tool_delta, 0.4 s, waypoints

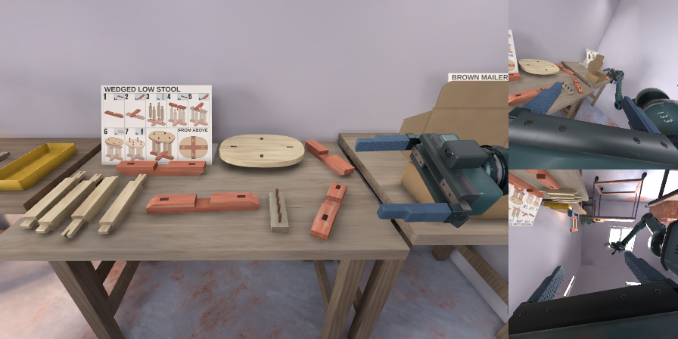R 168 180 288, -100 7 6, -4 29 -96, 110. L -315 100 169, 84 7 53, 53 -21 -82, 110. Base. Camera 468, 0 51 86, 100 0 0

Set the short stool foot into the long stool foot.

R500500500 L500500500 B525490452
